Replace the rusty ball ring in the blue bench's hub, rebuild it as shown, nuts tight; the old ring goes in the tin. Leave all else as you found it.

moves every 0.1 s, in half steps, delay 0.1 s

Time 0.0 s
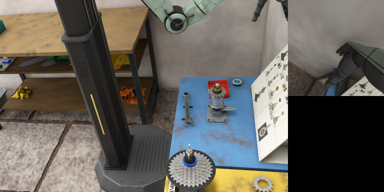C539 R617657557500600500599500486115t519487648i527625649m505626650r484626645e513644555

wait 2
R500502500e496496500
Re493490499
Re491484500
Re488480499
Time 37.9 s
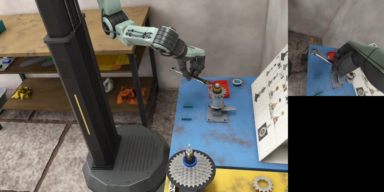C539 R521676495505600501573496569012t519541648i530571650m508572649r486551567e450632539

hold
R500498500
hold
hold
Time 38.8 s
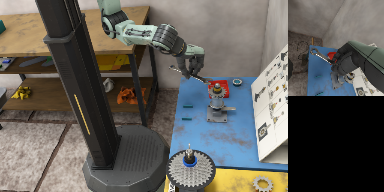C539 R520673495504600501573496568012t519541648i530571650m508572649r486551567e450632539

R496484496500514500500
R496492493500516500500
R496496493500518500500
R496498493500518500500
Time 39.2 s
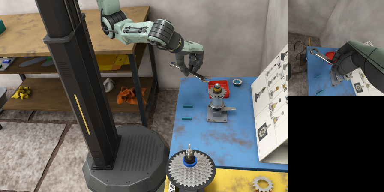C539 R520670494504600501579496561012t519541648i530571650m508572649r486551567e449633540

R494498492500516500500
R496498491498516501500
R496498493499518503500
R496498493501518502500
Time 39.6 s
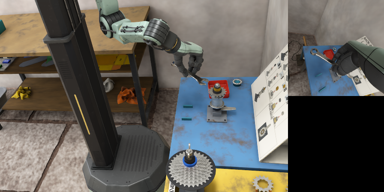C539 R519670492504600500586497550012t519541648i530571650m508572649r486551567e447633542

R495498494500518500500
R495498494498516501500
R495498494498516501500
R496498493500518500500
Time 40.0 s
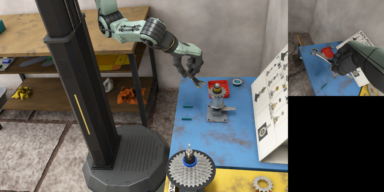C539 R518670490502600500593498537012t519541648i530571650m508572649r486551567e445634545

R496498493500518500500
R496498493500516500500
R496498493500516500500
R496498493498518501500
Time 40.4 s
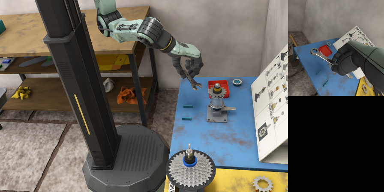C539 R517670489502600500597498525012t519541648i530571650m508572649r486551567e444634547

R495498494498518501500
R495498494501516502500
R496496493501516502500
R496496493500518500500
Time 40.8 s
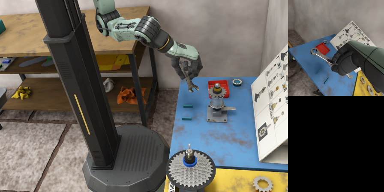C539 R516670487501600500599499511012t519541648i530571650m508572649r486551567e442634550

R496498493500518500500t504524492m499487494
R496500493500516500500
R496510493498516501500
R495522494498516501500
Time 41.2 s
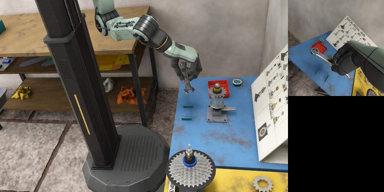C539 R515670485501600500600499499012t519540649i530571650m508571649r486551567e441634552

R496534496500512500500
R498542496500506500500
R499548498500504500500
R500548500
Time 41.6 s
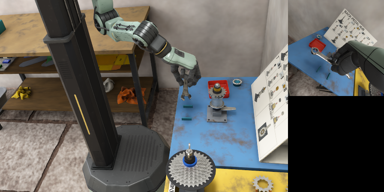C539 R514677484500600500600500490012t519540649i530571650m508571649r486551567e439634554

R501548502
R500546500
R498546501
R498546501
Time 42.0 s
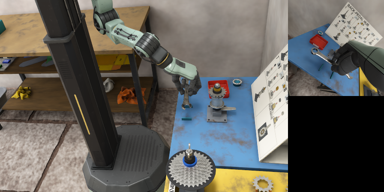C539 R515690484500600500599500489012t519540649i530571650m508571649r486551567e438634555

R500548500t502525491
R500546500
R500544500
R500542500
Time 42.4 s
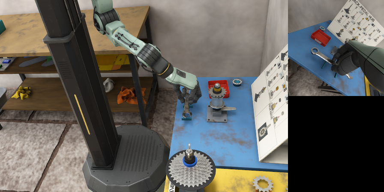C539 R514701484500600500599500489012t519540649i530571650m508571649r486551567e439634555

R500534500
R498526501
R498518501
R500512500
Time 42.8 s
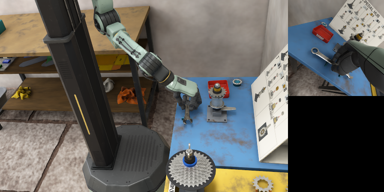C539 R514709484500600500599500489012t519540649i530571650m508571649r486551567e439634554

R501506502
hold
hold
hold
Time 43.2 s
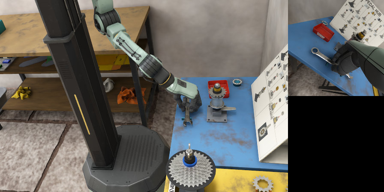C539 R515710484500600500599500489012t519540649i530571650m508571649r486551567e439634554

R500500500t501513496i499494498m500494497
Rt499500500i500499500m500499500
Rt500499500i500501500m500501500
hold
Rt500500499i500501500m500501500
Ri500501500m500501500
Rt500495500i500505500m500505500r500500501
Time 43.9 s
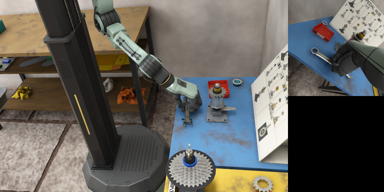C539 R515710484500600500599500489016t519538649i530573650m508573650r486551567e439634554

Rt500491500i500508500m500509500r500498506
Ri500509500m500509500r501497508
Rm500505500r501497508
Rt501499500r501499506
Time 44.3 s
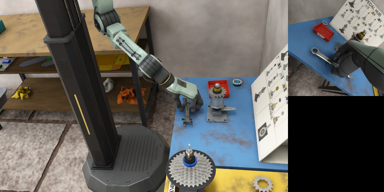C539 R515710484500600500599500489031t519531649i530580650m508581650r486549572e439634554

Rr500500504
R500488500r500500503
R500468500
R500444500r500500501
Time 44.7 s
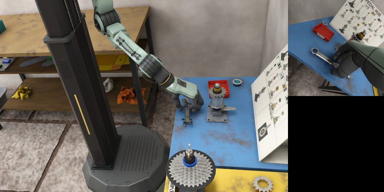C539 R515709484500600500599500489034t520529649i530583650m508582650r487548579e439634554

R500422500
R499406498
R500402500
R500404500
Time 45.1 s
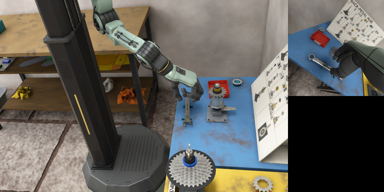C539 R515693484501600499599499489034t520529649i530583650m508582650r487548580e438634556

R500406500
R500418500
R502438499
R502464499
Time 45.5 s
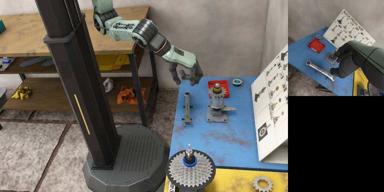C539 R514671484501600499599499489034t520529649i530583650m508582650r487548580e440634554

R500486500
hold
hold
R500500500
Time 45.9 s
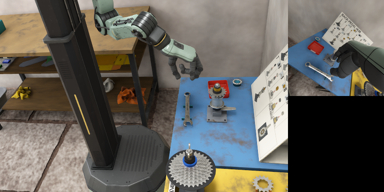C539 R514668484500600500599500489034t520529649i530583650m508582650r487548580e440634553

Rt500496501i500506501m500496498
Rt500483503i497520503m499481484
Rt499469501i495532501m499472463
Rt500466499i491531498m500475452
Rt500473496i493523495m501491462
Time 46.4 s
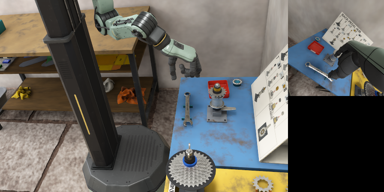C539 R514668484500600500599500489063t519502651i525614652m507554614r487548580e440634553

Ri494511496m501498477
Rm500500490
Rm500499495
hold
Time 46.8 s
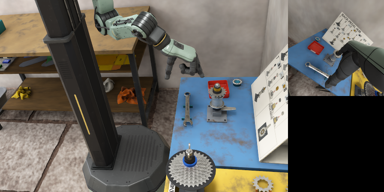C539 R514668484500600500599500489080t519487647i520620650m508552591r487548580e440634553

R502500499500504500500t500507501i500499500
R505498497500512500500t500511501i500495500
R510498497500520500500t500513501i500493500
R514500497500530500500t500512500i500495498
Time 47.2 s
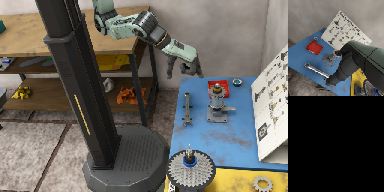C539 R516668484500600500598500480066t519497649i520612652m508552590r487548580e440634554

R518500496500536500500t500511500i500497498
R518498496499538498500t500510499i500496499
R518498496499538498500t500510494i499494500
R518498496497536499500t501511486i500490496
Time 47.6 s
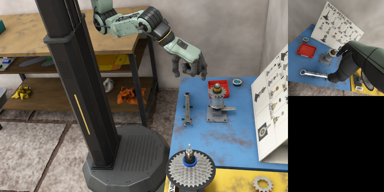C539 R519668483501600500590499457052t520509648i520608650m508552590r487548580e438634556

R517498494497536499500t502510483i500489490
R518498496499538498500i502490485
R520498495499538498500t501506492i502491484
R520500495500536500500t501508497i502491490
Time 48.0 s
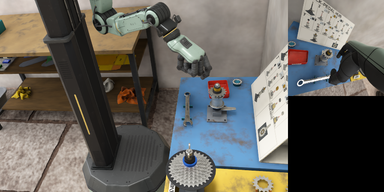C539 R523667482501600499574498433033t522521631i521593637m508552590r487548580e438634557

R518500496500536500500t501510498i502491495
R518498496498538501500t500509499i501490499
R520496495497538499500t500505500i501495500
R520498495499538498500t500503500i500496500
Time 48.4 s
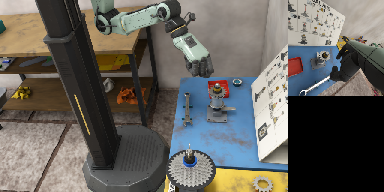C539 R527667480501600498552498415016t522532628i523581630m508552590r487548580e440634554

R517500494500536500500t500499500i500497500
R517498494500536500500t500500499
R518498496498538501500t500502500
R520498495498538501500t500501500i500498500
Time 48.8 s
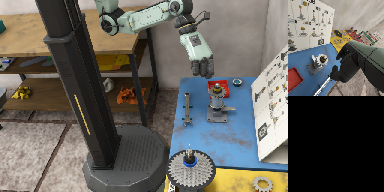C539 R531667479501600498525497403013t522533628i523578630m508552590r487548580e446634551

R520498495500536500500t501507498i501492497m500500497r500501498
R520500495500536500500t500501500i500499500m500501500r500500501
R520500495500538500500m500500501r500500501
R518498496498538501500i499504502
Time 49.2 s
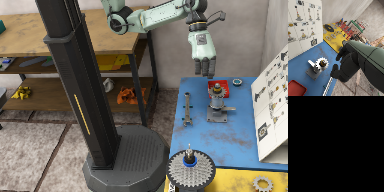C539 R535667478500600497497497400008t523537628i524574629m508552588r487548579e456633547

R518498496498536501500
R520498495500536500500
R519498493500536500500
R517498494499536503500
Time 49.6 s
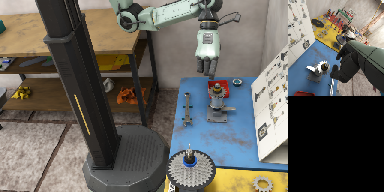C539 R540666476499600496465496406011t522535628i523577631m508552590r487548580e470628542

R513502496499530503500
R510512497500518500500
R504516500502510499500
hold
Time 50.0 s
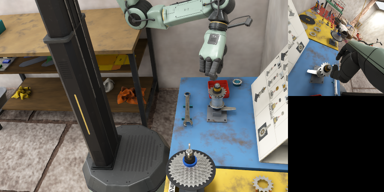C539 R542669476498600496450496413011t522535628i523577631m508552590r487548580e476626540

hold
hold
hold
R502518499
R502536499
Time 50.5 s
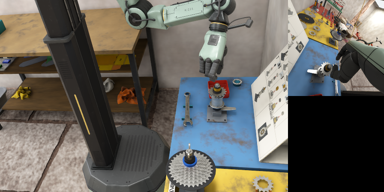C539 R542669476498600496450496413011t522535628i523577631m508552590r487548580e477626540

R500542500
R500538500
R498530501
R498522501
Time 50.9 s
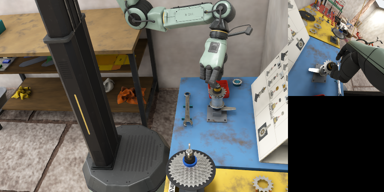C539 R542678476498600497450496413011t522535628i523577631m508552590r487548580e476626540

R500512500
hold
hold
Rt500502500i500498500
Rt500505500i501495500
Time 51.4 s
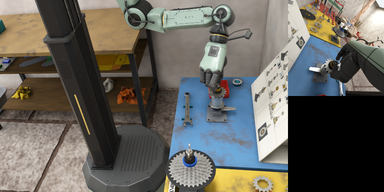C539 R542680476498600496450496413011t522535628i523577631m508552590r487548580e476626540

R500500500500498500500i501495500
Ri501495500
Rt500497500i500495500
R500500500500498500500i500495500
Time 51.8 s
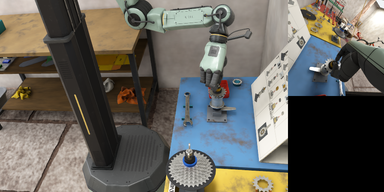C539 R542680476498600496451496413004t522538629i524571631m508552590r487548580e476626540

Rt500499499i500499499
R498500501500498500500t501509496i502492495m500500498r500500498
R498500501500494500500t502518492i503484490m500499496r500500496
R500500500500488500500t503523488i504479486
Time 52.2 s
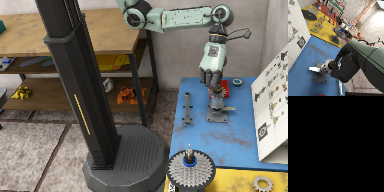C539 R542680476498600496453496412003t522538628i525569630m508552589r487548579e475626540

R502500499500482500500m500500496r500500496
R504500498500476500500t503523488i500478486m500500496r500500497
R500500500500474500500t504523488m500500496r500500497
R500500500500474500500m500500496r500500497
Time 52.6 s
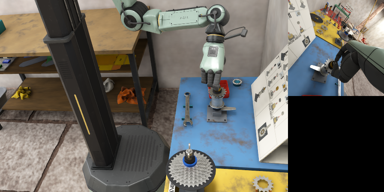C539 R542680475499600496469496405002t522539628i525569631m508552583r487549574e470628542

R499502498498474501500i504477484m500500496r500501497
R499502498498474501500
R499502498500476500500m500500497r500501497
R499502498500476500500
